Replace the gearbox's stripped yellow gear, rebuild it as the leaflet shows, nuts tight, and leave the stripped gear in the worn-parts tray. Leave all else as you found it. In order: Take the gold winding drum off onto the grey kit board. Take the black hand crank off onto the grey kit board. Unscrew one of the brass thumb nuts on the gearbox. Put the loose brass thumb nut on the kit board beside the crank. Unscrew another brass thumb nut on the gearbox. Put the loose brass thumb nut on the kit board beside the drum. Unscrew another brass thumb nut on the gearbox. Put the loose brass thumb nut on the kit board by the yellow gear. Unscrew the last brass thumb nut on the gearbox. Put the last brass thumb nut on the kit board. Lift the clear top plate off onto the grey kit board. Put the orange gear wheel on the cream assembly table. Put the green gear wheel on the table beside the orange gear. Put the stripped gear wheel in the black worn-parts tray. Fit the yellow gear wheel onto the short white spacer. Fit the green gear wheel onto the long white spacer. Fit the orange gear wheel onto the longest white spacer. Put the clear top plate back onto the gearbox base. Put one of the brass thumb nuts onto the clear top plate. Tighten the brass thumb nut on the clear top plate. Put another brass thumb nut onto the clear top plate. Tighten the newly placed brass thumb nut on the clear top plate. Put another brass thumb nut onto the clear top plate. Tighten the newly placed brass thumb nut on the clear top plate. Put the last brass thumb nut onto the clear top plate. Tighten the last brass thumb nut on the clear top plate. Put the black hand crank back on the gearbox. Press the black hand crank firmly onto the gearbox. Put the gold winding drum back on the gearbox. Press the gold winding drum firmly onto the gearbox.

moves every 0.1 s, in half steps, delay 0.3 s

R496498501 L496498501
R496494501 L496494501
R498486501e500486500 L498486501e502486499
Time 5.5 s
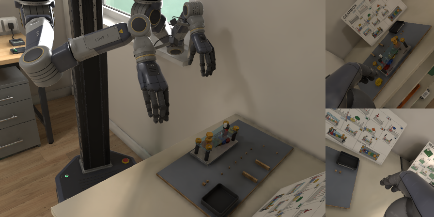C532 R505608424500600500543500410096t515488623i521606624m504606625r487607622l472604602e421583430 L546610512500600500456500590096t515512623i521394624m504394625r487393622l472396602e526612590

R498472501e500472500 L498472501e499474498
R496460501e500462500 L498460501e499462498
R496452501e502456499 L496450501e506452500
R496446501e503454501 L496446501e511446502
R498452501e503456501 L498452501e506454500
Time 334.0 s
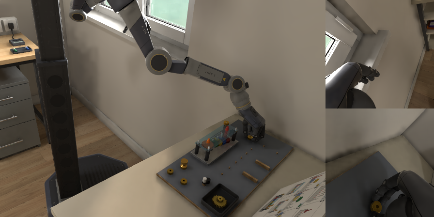C532 R603662469500600500587500450015t515532625i524562626m506562626r490540564l479539558e504592478 L474605599483598499402483493096t515512623i521394624m504394625r487393622l472396602e394588625

R498444501502498499500r500500497l500500498
R493428498500494500500m500494497r500500497l500500498
R478420491500492500500t501512496m499493497r500501497l500500498
R458422484500490500500t501514496i498493498l500501498
R433448475500490500500t501515495r500501498l500501498
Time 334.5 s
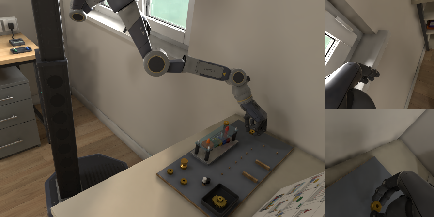C532 R603651469500600500588500452014t515532625i524562625m507562626r490540560l479540555e501593477 L474605599483598499402483493096t515512623i521394624m504394625r487393622l472396602e394588625

R419478470501490502500m500493497r500501498l500501498
R431502474501492502500
R455514482i499492497r499501499l500501499
R478516491500498500500
R493514498
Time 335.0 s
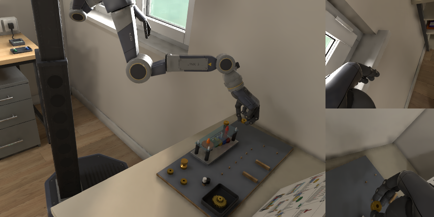C532 R586640463500600500592500460014t515533624i524562626m506561625r490542557l478541552e485601477 L474605599483598499402483493096t515512623i521394624m504394625r487393622l472396602e394588625

Rt500514496r500501499
hold
hold
R496500499
R496504499
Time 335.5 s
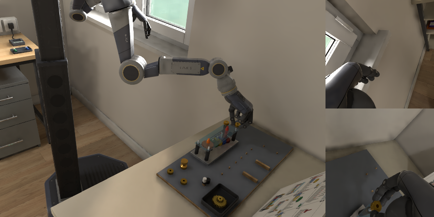C532 R584643462500600500592500461014t515533624i524562625m506561625r490543556l478542551e482602477 L474605599483598499402483493096t515512623i521394624m504394625r487393622l472396602e395588625

R496506499
R497506499
R497508499
R497508499
R497506499
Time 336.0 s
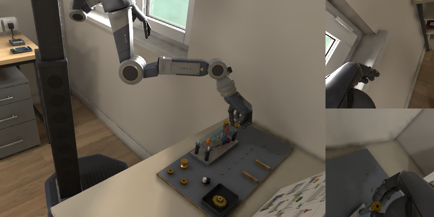C532 R583644462500600500592500461014t515533624i524562625m506561625r490543556l478542551e482602477 L474605599483598499402483493096t515512623i521394624m504394625r487393622l472396602e394588625

R498506501
hold
hold
hold
R497496499500542500500e515496518
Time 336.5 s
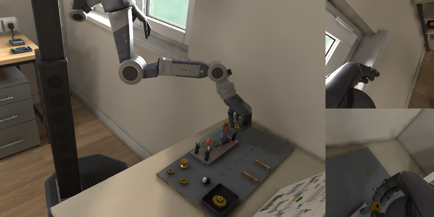C532 R584646462500600500592500461014t514533624i524562625m506561625r490543556l478542551e481602477 L474605599483598499402483493096t515512623i521394624m504394625r487393622l472396602e394588625

R500496500500584500500
R501496502500602500500
R499494503500608500500
R499496503500608500500
R499496503498606501500t502512496i498493498m500494498
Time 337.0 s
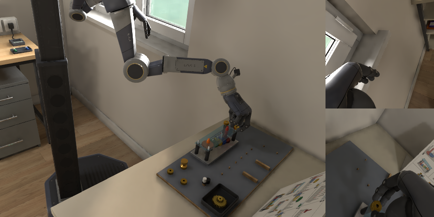C532 R584646462500600501561501421013t514533624i524562625m506561625r490543556l478542551e488600482 L474605599483598499402483493096t515512623i521394624m504394625r487393622l472396602e394588624

R496496501498572501500t501505498i499497499m500497499
R498498501500524500500t500499500i500501500m500501500
R499498498502468499500t500498500i500502500m500502500
R497496497502418499500t500497500i500503500m500503500
R497494497500396500500t500497500i500504500m500503500
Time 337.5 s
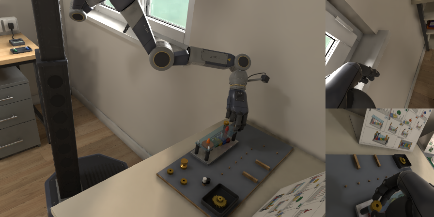C532 R584646462500600500492500400015t514532624i524563625m506562626r490543556l478542551e507590487 L475605599483598499402483493096t515512623i521394624m504394625r487393622l472396602e394588624

R499496496500392500500t500497500i500501500
R501498496500392500500t500497500r500500503l501498502
R503500497499396498500t501502500i499499500m500498500r500498509l501497507e450516463
R501500497499428498500m500498499r500498510l501498508
R497502499501472497500t502508499i499498500m500496499r500499505l500500505e487502481
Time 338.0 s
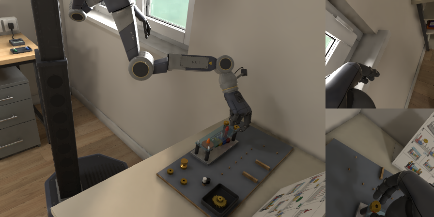C532 R584645462499600501575501433023t514528624i524566625m506566626r490543556l478541551e486601481 L474605599483598499402483492096t515512623i521394624m504394625r487393622l472396602e394588624

Rt502512497i499495499m500495498r500500499l500501499
R498500501500502500500t502514496i499494499m500494498l501500497
R499498498500532500500m500496498r500500497l501501497e512498521
R501496497500574500500t502513496i500495498m500495498r500500497l501501498e532494540
R502496499500600500500l500500498
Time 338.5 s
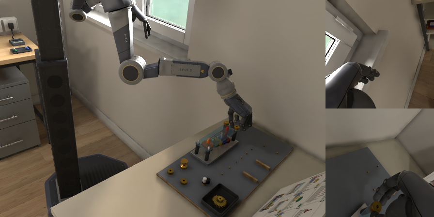C532 R584646462499600500592500460015t515533624i523563625m506562624r490541563l479540557e482602476 L474605599483598499402483493096t515512623i521394624m504394625r487393622l472396602e394588625

R500496500499608498500r500500497l500500498
R499496498499610498500m500495498l500500498
R497496499498610501500i499496499
R497496499498580501500t501506499i499498500m500498500
R499498498498536501500t500499500i500501500m499500500r500500501l500500501
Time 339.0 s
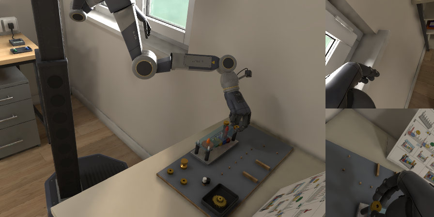C532 R584646462500600501528501404014t514533624i524562624m506562624r490541559l479540553e497596485 L474605599483598499402483493096t515512623i521394624m504394625r487393622l472396602e395588625

R499498496500480500500t500498500i500501500m500502500
R496498499500428500500i500502500
R496496499500400500500i500501500
R499494496500392500500i500499500m500501500
R501498497500392500500
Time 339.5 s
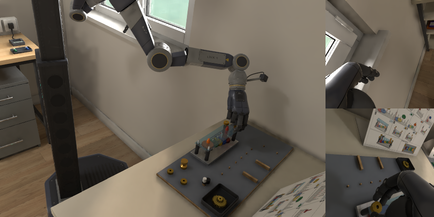C532 R584646462500600500518500402018t514530624i524564625m506564625r490541560l478540554e499595486 L474605599483598498402483493096t515512623i521394624m504394625r487393622l472396602e394588624

R499502498500394500500e444516459
R499502498499420498500e465508455
R497502499501462497500
R498500501
hold
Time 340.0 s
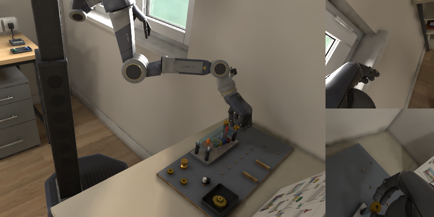C532 R584645462499600499590500457019t515530624i524563625m506565625r490541560l478540554e482602477 L474605599483598499402483493096t515512623i521394624m504394625r487393622l472396602e394588625

hold
R499500498t501501500i500501501r500500506l500499506
R499502498t501507499i500499500m500498500r500500505l501499505
R499500498500502500500t502512497i499496499m500496499r500501501l501500501
R499500498500508500500t502514496i499495498m500495498r500500497
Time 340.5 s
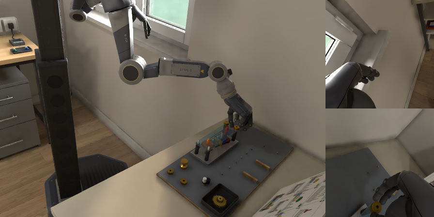C532 R584646462500600500592500461019t514530624i524563625m506565625r490540561l478540555e482602477 L474605599483598498402483493096t515512623i521394624m504394625r487393622l472396602e395588625

R501498497500544500500t501514496i499495498m500495498r500500497e518496525
R501496497500584500500i499495499m500496499r500500497l500500498
R502496499500604500500r500500497l500500498
R499496498497608499500l500500498
R499496498497610499500t503512496r500501497l500501498
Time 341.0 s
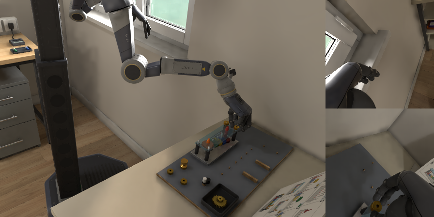C532 R584646462499600501574501433014t514533624i523562624m506562624r490541561l479540556e486601481 L474605599483598499402483493096t515512623i521394624m504394625r487393622l472396602e394588625

R497496499498606501500t503510497m500497499r500500498
R497498499498568501500t501504499i500498499m500499499r499500500l501500500
R499500496500520500500t500499500i500501500m500501500r500499502l500499501
R497498497500462500500t500498500i500502500m500502500
R496496499500414500500t500498500i500503500m500503500
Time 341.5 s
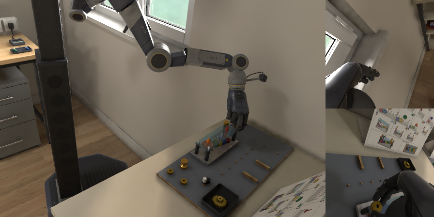C532 R584646462500600500493500400015t514532624i523562625m506562624r490541558l479541553e506590487 L475606599483598498402483493096t515512623i521394624m504394625r487393622l472396602e394588624

R496496499500396500500
R499496498500392500500m500501500
R501498497500392500500t500499500r500500501l501500502
R503498497499398498500t501502500m500500501r500500506l501499506e453514460
R502500499501432497500i500497500m500497501
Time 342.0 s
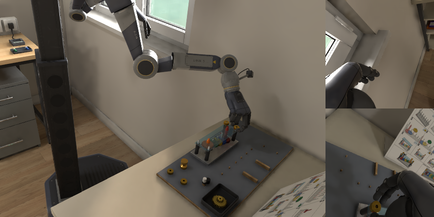C532 R584646462499600500561501421021t514529624i524565625m506565624r490540560l478540554e489600483 L474605599483598499402483493096t515512623i521394624m504394625r487393622l472396602e394588624

R496502501t501500501i500497501
Rt501501500i500502501m500501500
R498500501499504498500t501505499i500501500m500500499l500501499
R499498498500536500500t501513496i499496498m500495498r500500497l500500498e513498517
R499496498500578500500t501517496i499492498m500492498l501500497e536492534
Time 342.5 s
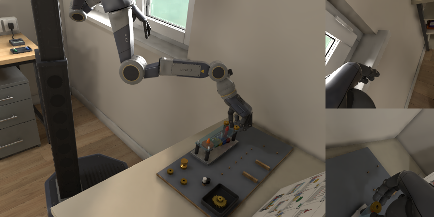C532 R584646462500600500592501460019t515529625i524563626m506563625r490540566l479539560e482602477 L474605599483598499402483492096t515512623i521394624m504394625r487393622l472396602e395588625

R502496499500600500500t501515496l501500497
R500496500500608500500t502514496r500500497
R500496500499610498500t503513496i499495499l500500497
R500498500498608501500t503511497i499496499m500496498l500500498
R497498499498576501500t501505499i500498499m500498499l500500499
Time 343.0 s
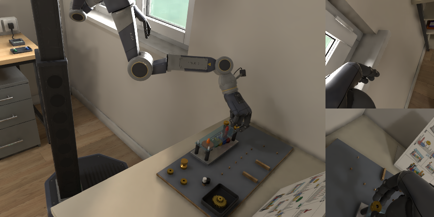C532 R584646462500600501545501411014t514533624i523562625m506562625r491540562l480539556e493599484 L474605599483598499402483493096t515512623i521394624m504394625r487393622l472396602e395588625

R499498498t500499500i500501500m500501500r500500502l500500502
R499498496500474500500t500498500i500502500m500502500
R497498499500424500500t500497500i500503500m500503500
R496496499500398500500i500502500
R499494496500392500500
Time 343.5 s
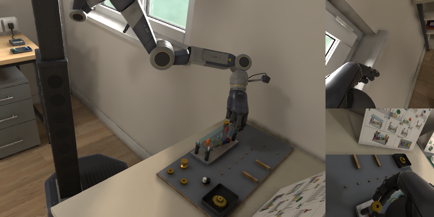C532 R584646462500600500502500400018t513530624i523563625m507563625r491540562l479539556e504592487 L475605599483598498402483493096t515512623i521394624m504394625r487393622l472396602e394588624

R501498497500392500500t501498500r500500501l500500501
R500502500500394500500i500501500r500500502l500500502e446514458
R500502500501424497500m500501500
R497502499501468497500r499500502e486502480
R498500501l500500501
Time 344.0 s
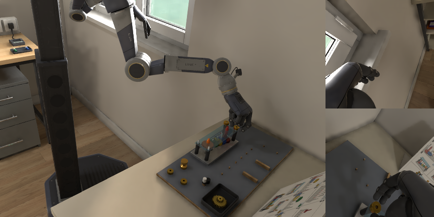C532 R584646462499600500585501448022t514528624i523565625m507565625r491540563l479539557e484602479 L474605599483598498402483493096t515512623i521394624m504394625r487393622l472396602e394588624

hold
R497498499t501501500r500500501l500500501
Rt501504500i500496500m500496500
hold
Rt500501500i500501500m500501500
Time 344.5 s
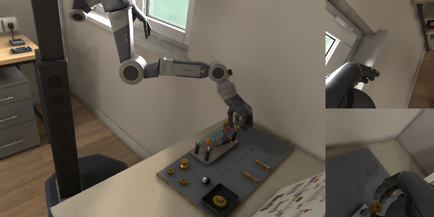C532 R584646462500600500592500461024t514527624i523566625m507566625r490540565l479539559e482602477 L474605599483598498402483493096t515512623i521394624m504394625r487393622l472396602e394588624

R499500498500502500500t500505499i500500499m499500500r500500499l500500499
R499498498500528500500t501510497i500498499m499498499r500500497l501500497e513498517
R499496498500570500500t501514496i499494499m500494498e531494538
R502496499500596500500i499495499m500495498r500500497l501501497
R503496501500606500500i499494499m500496499r500500497l501501497
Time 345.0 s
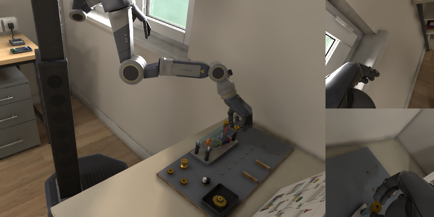C532 R584646461499600500588501452018t515531624i524563624m506564625r490540565l478539559e483602478 L474605599483598499402483493096t515512623i521394624m504394625r487393622l472396602e394588624

R500496500497610499500t503513496
R500496500497610499500r500500497l500500498
R500496500498584501500t502507498i499497499m500498499r500500499
R499498498500540500500t500499500i500501500m500500499r500500501l500500501
R499498496500486500500t500498500i500502500m500502500
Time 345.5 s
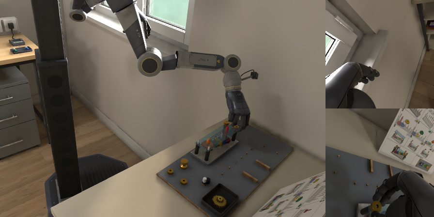C532 R584646462500600501509500400014t513533624i524562625m506561624r490540560l479540554e502593487 L474605599483598499402483493096t515512623i521394624m504394625r487393622l472396602e394588624

R497496499500432500500t500498500i500502500m500502500
R497496499500400500500i500502500r500500501
R497496499500392500500i500501500
R499496498500392500500e428530471
R501498497502394499500i500499500e445518454
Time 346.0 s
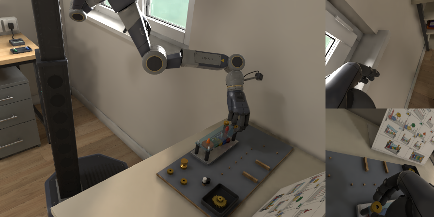C532 R584646462500600500536500407019t513530624i524565625m506564624r490540561l479540555e495597485 L474605599483598498402483493096t515512623i521394624m504394625r487393622l472396602e394588624

R501500497501416497500t502500500i500501500m500502501r500500504l500499504e464508454
R500502500501458497500t502504500i500499500m500500501
R498504501t502509498i500497499m500497499r500501500l500500501
R498502501t502514496i499494498m500494498r500500497l501500497
R499498498500522500500r500500497l501501497
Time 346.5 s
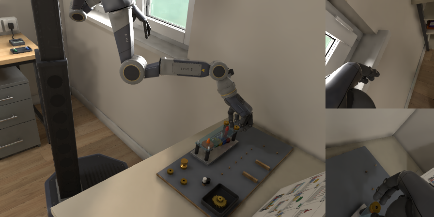C532 R584646462500600500592500460021t514529624i524565625m506565625r490540565l479539558e482602476 L474605599483598499402483492096t515512623i521394624m504394625r487393622l472396602e394588625

R501496497500564500500t502512497i499496499r500500497l501501498e525496533
R501496497500594500500m500496499r500500497l500501498
R500496500499606498500m500497499l500500498
R499496498497610499500i500495499m500496499r500500497l500500498
R499496498498612501500t502512497l500501498
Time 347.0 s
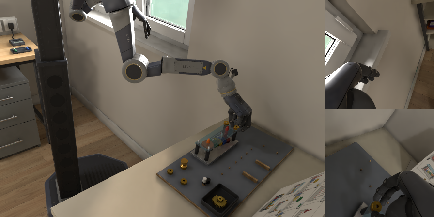C532 R584646462499600501569501428015t514533624i523563624m506562624r490540561l479540555e487601481 L474605599483598499402483492096t515512623i521394624m504394625r487393622l472396602e395588625

R497496499498594501500t501507498i500497499m500497499l500500499
R499498498498550501500t500501500i499500500m500499500r500500501l500500501
R499498496500498500500t500499500i499502500m500501500
R497498499502442499500t501498500i499503500m500502500
R496498499500404500500i500502500
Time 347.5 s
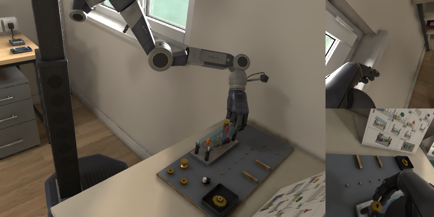C532 R584646462500600500492500400015t513532624i524562624m506562625r491540558l479540553e507590487 L475605599483598498402483493096t515512623i521394624m504394625r487393622l472396602e394588624

R497496497500392500500i501500500
R501496496499392498500i500498500
R501500497499394498500e441520466
R500502500499410498500e460508455
R498502501501450497500t500501500
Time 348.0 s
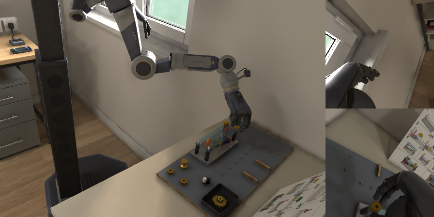C532 R584646462499600500568501426020t514530624i524564625m506564625r491540559l478540554e487601482 L474605599483598499402483492096t515512623i521394624m504394625r487393622l472396602e394588625

R499500498
Rt499502499
R497498499500500500500
hold
hold
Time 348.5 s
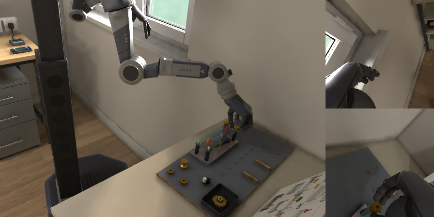C532 R584646462500600500592500461019t514529624i523563625m506564625r491540559l478540554e482602477 L474605599483598499402483493096t515512623i521394624m504394625r487393622l472396602e394588624

R499500498t500502500
Rt501499501i501501501m500500501r500500505l500499504
Rt501501500r500500506l500499506
Rt501507498i500498499m500497499r499501504l501499503
R498500501500502500500t502513496i499495498m500495497r499501498l501501498
R498500501500504500500t501513496m500495497r500500497l501501497
R501498497500532500500i499496499m500496499r500500497e513498517
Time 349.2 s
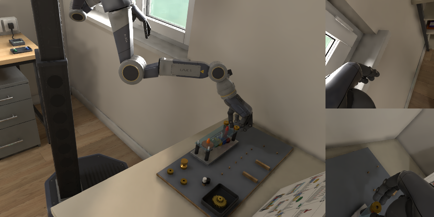C532 R584646462500600500592500461020t515529624i524564625m506564625r491540564l478539558e482602477 L474605599483598499402483493096t515512623i521394624m504394625r487393622l472396602e394588624

R501496497500574500500t501511497r500500497l500500498e535494536
R502494499500598500500l500500498
R500496500500606500500t502512497i499495499r500501497l500500498
R499496498499610498500m500496499r500501497l500501498
R497496499497610499500
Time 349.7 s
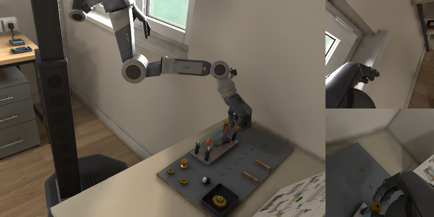C532 R584646462499600501571501430015t514532623i523562624m506562624r490540560l479540555e488600482 L474605599483598499402483492096t515512623i521394624m504394625r487393622l472396602e395588625

R498498501498580501500t501506498i500498499m500498499r500499500
R499500498498534501500t500500499i500501500m500501500r500499502l500499501
R499498496500480500500t500498500i500502500m500502500
R497496499503428501500
R496496499501398502500
